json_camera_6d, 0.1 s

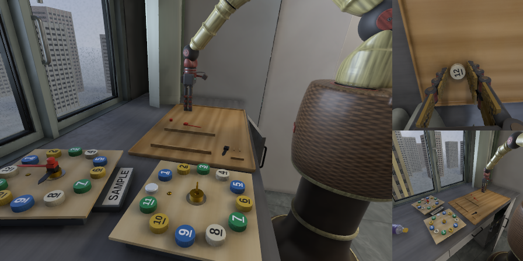R -39 -137 1097, -5 92 39, -19 37 -91, 40. Base. Camera 334, 5 -92 -39
{"arm": {"position": [-0.039, -0.137, 1.097], "rotation": [0.981, 0.118, -0.154, -0.188, 0.374, -0.908], "gripper": 0.040}, "base": [0.000, 0.000, 0.000]}

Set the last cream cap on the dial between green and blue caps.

{"arm": {"position": [-0.038, -0.137, 1.097], "rotation": [0.981, 0.116, -0.155, -0.188, 0.373, -0.908], "gripper": 0.028}, "base": [0.000, 0.000, 0.000]}
